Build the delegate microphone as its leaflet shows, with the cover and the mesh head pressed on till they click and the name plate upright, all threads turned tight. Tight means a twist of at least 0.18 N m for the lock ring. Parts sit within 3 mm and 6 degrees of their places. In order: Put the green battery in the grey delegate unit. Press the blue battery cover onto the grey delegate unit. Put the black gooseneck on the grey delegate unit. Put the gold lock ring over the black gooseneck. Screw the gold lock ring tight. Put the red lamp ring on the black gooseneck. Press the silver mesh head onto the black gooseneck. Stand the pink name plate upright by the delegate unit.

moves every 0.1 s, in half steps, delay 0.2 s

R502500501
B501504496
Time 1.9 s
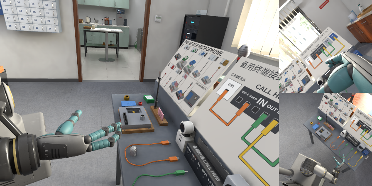C525 R480551324536500593593506464081t513490603i518589604m503590605e412494334

B504514487
B508528475
B513541463
B517552452
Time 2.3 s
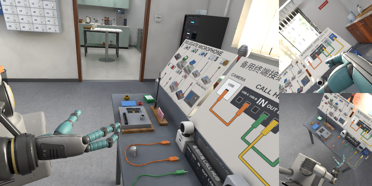C525 R478551325539499592592506461081t513490603i518589604m503590605e411494338

B519559445
B520563442
B521562442
B520559446
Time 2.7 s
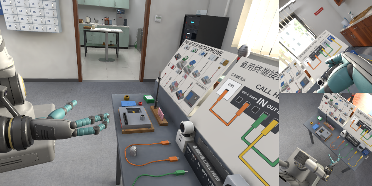C525 R471551336552500585585505448081t513490603i518589604m503590605e406494358

B517551453
B512540463
B508526475
B503512488
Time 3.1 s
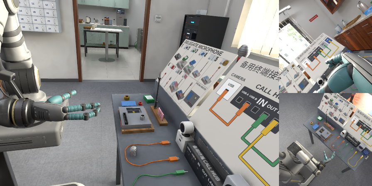C525 R465551348563500578578505437081t513490603i518589604m503590605e404494377

hold
hold
hold
hold
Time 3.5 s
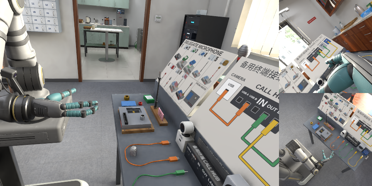C525 R465551348565500576576506436081t513490603i518589604m503590605e404494380

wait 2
Rm500499500
Ri498500500m500487500
Ri497500500m500460488
Ri496500500m501454471
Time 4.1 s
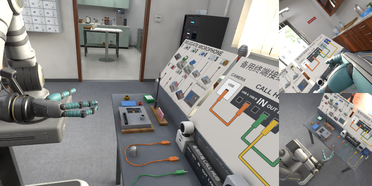C525 R465551348564500576576505436081t513490603i517589604m503586605e404494380

Ri497500500m502464460
Rm502484469
Ri499500500
hold
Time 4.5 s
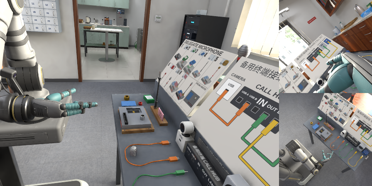C525 R465551348564500576576506436061t513490603i513589604m505538568e404494380

Rm500500498
R502500502
R508502508500494504500
R517504521502484508500
R528508541503472514500
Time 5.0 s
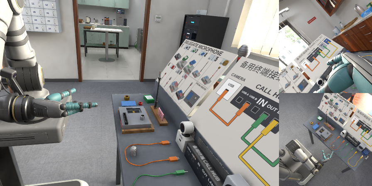C525 R465551349564500577577506436061t513489603i513589604m505537562e404494380

R539512562503458522500
R548516584502444532500
R551522604500432542500
R550528620494424550500
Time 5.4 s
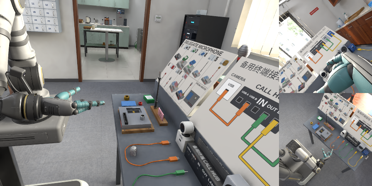C525 R469553356549504587586514451061t513489603i513589604m505537562e405494380

R546536632485418559500
R539542638473416565500
R531550635457416570500
R524558621439422569500
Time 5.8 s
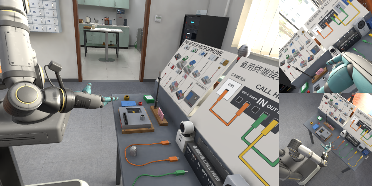C525 R475558375508516598591538487061t513489603i513589604m505537562e409494381

R523562601423432562500e523502519
R530564577406444547500
R544562550393458527500
R565552527386468504500
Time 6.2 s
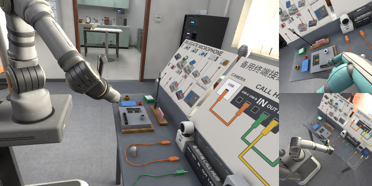C525 R477568392462542582575566501061t513489603i513589604m505537562e414495384

R593536511385476480500
R618514506390482453500
R641490511402482431500
R655466526420476412500e499498524
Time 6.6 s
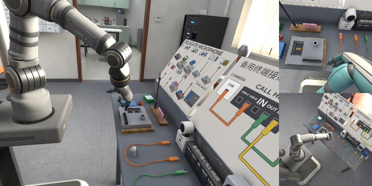C525 R487576393453579540577558475061t513489603i513589604m505537562e416495389

R657446550439468401500e495496520
R644436581459454398500e493496516
R618436612479442403500e491496516
R581444640498428416500e489496515
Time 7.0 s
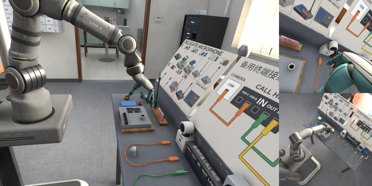C525 R512571397493600501596507474061t513489603i513589604m505537562e416494392

R538460658513418433500
R498478664526412457500
R464494656535414478500e496500506
R442504633540422500500
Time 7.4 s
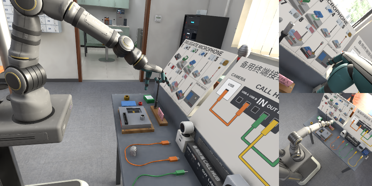C525 R523564419531595507594468511061t513489603i513589604m505537562e415494394

R431510599543436522500
R433510561542452538500
R447508525538470548500
R462506498531484553500
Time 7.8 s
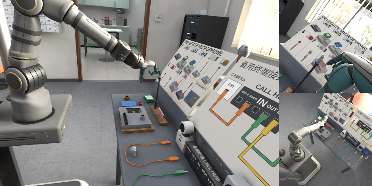C525 R514563439521591536586465537061t513489603i513589604m505537562e416494394

R475504477525496551500
R484504469518502547500
R490502464514506543500
R494502466512508537500
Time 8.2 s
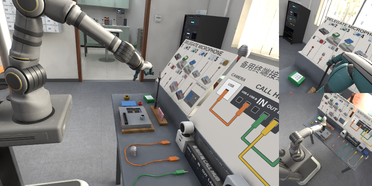C525 R508564439495586550591482539061t513489603i513589604m505537562e418495393

R497500470507508530500
R499500476505508524500
R499500484
hold
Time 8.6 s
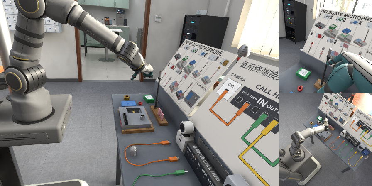C525 R507564434483582555594496534061t513489603i513589604m505537562e420496392

hold
R500500498500500502500
hold
hold
hold
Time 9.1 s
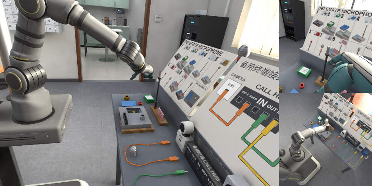C525 R507564433480581556594500533061t513489603i513589604m505537562e421496391

R509510516t500502501i500498501
R514524535t500507501i500493501e524508493
R505536566t500510501i500490501
R484544589t500513503i500488503m500500499
R453540608t500499500i500499500m500499500
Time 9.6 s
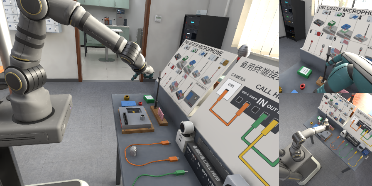C525 R508567437480581556594500533053t513494604i513582605m505537562e423497391

R428536618t500500499i500499500m500500501
R416534622t500497498i500502498m500500501
R422536620t500501499i500503498
R469542600t500503500i500504498
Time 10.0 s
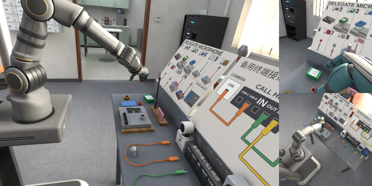C525 R500572454480581556594500533045t513498605i513576607m505537563e422496394

R528546573i500504498
R586544532i500505498
R622540500t500517500i500490501m500500498
R639538479t499500500i500506498m500500499
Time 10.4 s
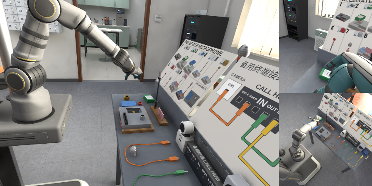C525 R499579467480581556594500534043t513501605i513577607m505537563e429499397

R639536477t500497500i500506498
R612538495i500510497m500500501
R579538518i500505498
R545532528i500504498e543546516
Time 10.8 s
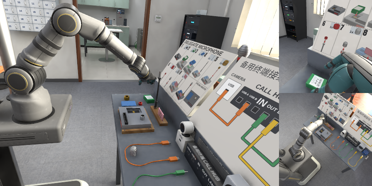C525 R519584465479580556594501534042t513502605i513577607m505537562e443509399

R527522527i500504498e527532511
R515512515t500505500i500501500e516518503
Rt501524499i501482501m500500498e508508502
R502502502t502540493i502464497m500500497
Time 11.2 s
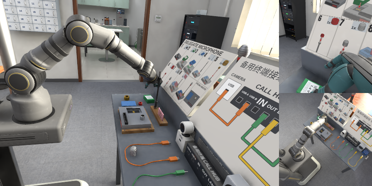C525 R525589469480581556594501533043t513502605i513577607m505537562e448515402

Rt500493499i500510497m500500501
Ri499518497m500500502
Rt499492502i499508499m500500502
Rt499505500i499489499
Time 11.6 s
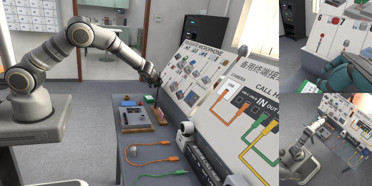C525 R525589470480581556594500533029t513512605i513572607m505537562e449515402

Rt500504499i500493499
Rt500493499i500505499
R502498498t500486500i500514500
Ri500511500
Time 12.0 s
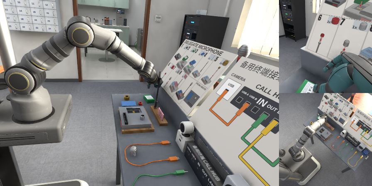C525 R525589470480581556594500533026t513513604i513566606m505537562e449515402

Rt500493500
R500498498
hold
hold
R496516504t500502500i500498500
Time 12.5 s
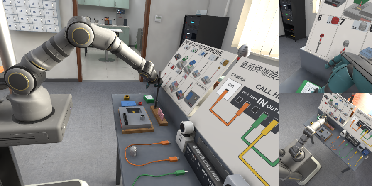C525 R525589469480581556594500533043t513501605i513577606m505537562e449515402

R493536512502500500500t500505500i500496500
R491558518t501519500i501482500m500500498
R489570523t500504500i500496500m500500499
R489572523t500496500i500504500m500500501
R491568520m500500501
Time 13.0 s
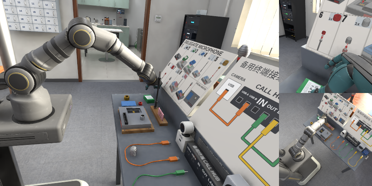C525 R524594471480580556594500533028t513511605i513567606m505537562e451518401

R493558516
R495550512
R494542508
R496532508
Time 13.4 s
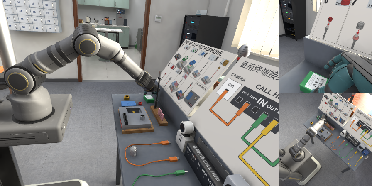C525 R523604474480580556594500533039t513504605i513574606m505537562e455524401

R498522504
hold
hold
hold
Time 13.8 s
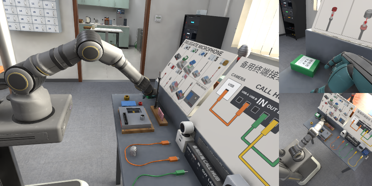C525 R522609476480580556594500533040t513504605i513575606m505537562e457527400

hold
R498486508t500493500i500508500
R495474516t500489499i500511499
R492466532
R490470543
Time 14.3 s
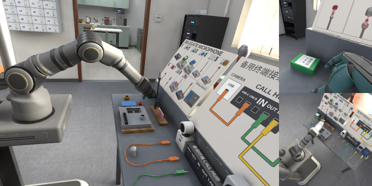C525 R522609476480580556594500533046t513500605i513580606m505537562e456526401

R493478552t500498500
R493488556
R495500554
R494510548500502498500e503518528
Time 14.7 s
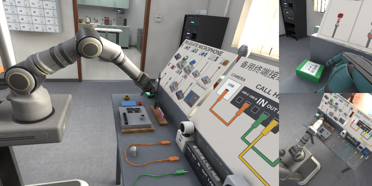C525 R521605482480580556594500533056t513492604i513585605m505537562e454525407

R496518536e507522516
R497522522e512524505
R499524512500500500500e510522502
R500522506
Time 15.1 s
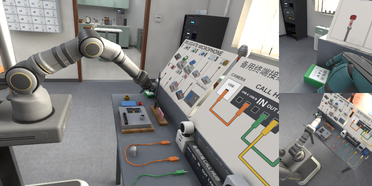C525 R520606489481580556594500533056t513493604i513585605m505537562e455527411

hold
R500508502
hold
hold
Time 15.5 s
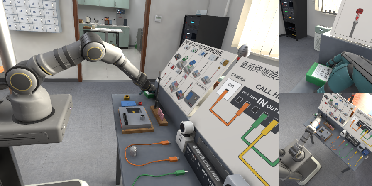C525 R520609491481580556594500533056t513493604i513585605m505537562e456530411

R500500498
hold
Rt500503500i500496500
Rt500506500i500493500
Ri500494500
Rt500505500i500499500
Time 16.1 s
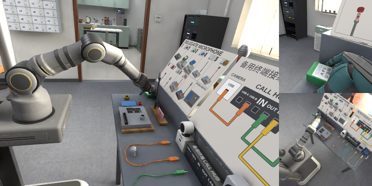C525 R520610491481580556594500533053t513495605i513583605m505537562e456530411

Rt500505500
Rt500506500
Rt500505500
Rt500505500
Rt500504500
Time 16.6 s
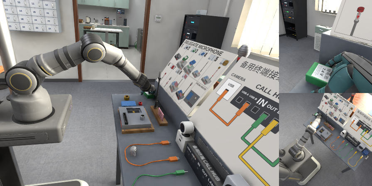C525 R520610491481580556594500533041t513505604i513580605m505537562e456530411

Rt500504500
Rt500503500
Rt500503500
hold
Rt500502500
Rt500502500
Rt500503500
hold
Rt500503500
hold
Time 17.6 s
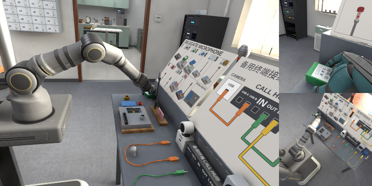C525 R520610491481580556594500533033t513513604i513580605m505537562e456530411

hold
Rt500502500
hold
Rt500502500
Rt500502500
hold
Rt500502500
Rt500502500
Rt500502500
Rt500502500
Rt500502500
Rt500502500
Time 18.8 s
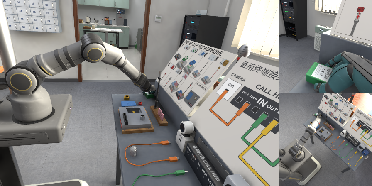C525 R520610491481580556594500533027t513519604i513580605m505537562e456530411

Rt500502500
Rt500502500
Rt500502500
Rt500502500
Rt500502500
Rt500502500
Rt500503500
hold
Rt500501500
Rt500505498i500490501m500500499
Rt501513496i501481501m500500497
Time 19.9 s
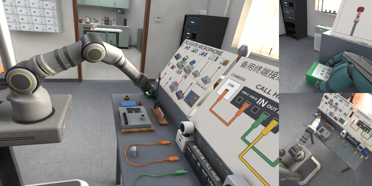C525 R520610491481580556594500533023t513523605i513580605m505537562e456530411

Rt502520493i502475500
Ri501478499m500500497
Rt502520493m500500497
hold
Rm500500497
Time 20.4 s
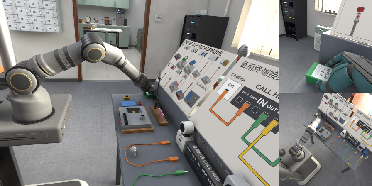C525 R520610491481580556594500533020t513524604i513576606m505537558e456530411

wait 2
R494478494m500500498
R487454485500498500500
R474428461500494500500
R463414434500490500500m500501498
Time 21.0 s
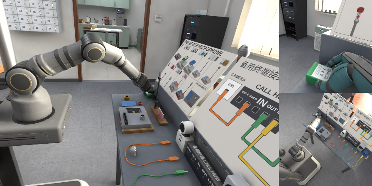C525 R519608490481580556594500533020t513524604i512577606m505537554e455528410

R453412406500486500500
R446414386502484500500e444414415
R446420373502486500500e436418413
R445424365504490502500e426424418
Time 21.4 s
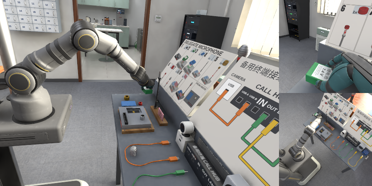C525 R514595479478580555592499538021t513524604i512577606m505538553e449516402

R451432358506496502500
R457440354510504502500
R471456355514518503500
R485474363520534503500
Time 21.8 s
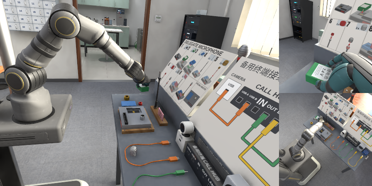C525 R506585459476579557591498541021t513524604i512577606m505538552e438505390

R504498386522546503500
R520518413524556503500
R527530439522560503500
R528536453518564505500
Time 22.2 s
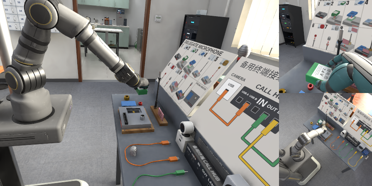C525 R505582441488572568598496522021t513524604i512577606m505538552e429501384

R520536463514566505500
R513536469510568508500
R505532476506568508500
R497526480502570508500
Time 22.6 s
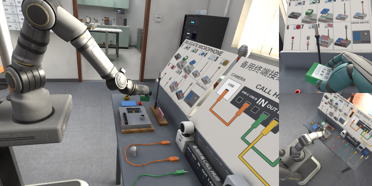C525 R510587435510565575599498489021t513524604i512577606m505538552e430501384

R491520484498570508500
R485516489496572508500
R480512493494572508500
R474510497492572510500
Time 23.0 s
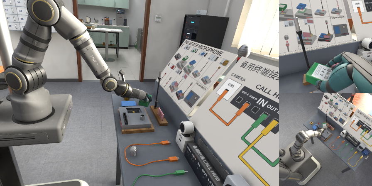C525 R510591433533565568589502455021t513524604i512577606m505538552e428499393

R468508500491572512500
R464506502491572514500
R460504506489572515500
R458504508487570517500
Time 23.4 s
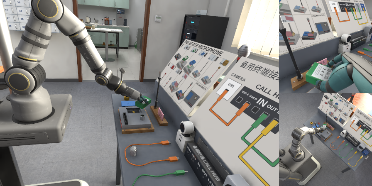C525 R507592432552569550567504426021t513524604i512577605m505538552e425498402

R456506510487568517500
R458510510487566517500
R464514510491556514500
R472518507492544510500
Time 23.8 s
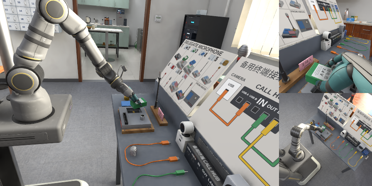C525 R501593432560576525537502407021t513524604i512577605m505538552e426499408

R482520505494530506500
R492520502
R496514500
R500508500
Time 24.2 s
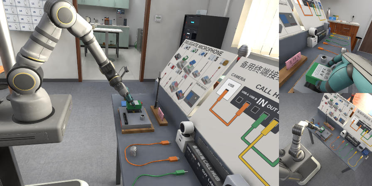C525 R498597432560580511518500402021t513524604i512577606m505538552e430503412

R500502498500502500500
hold
hold
Rt501519493
hold
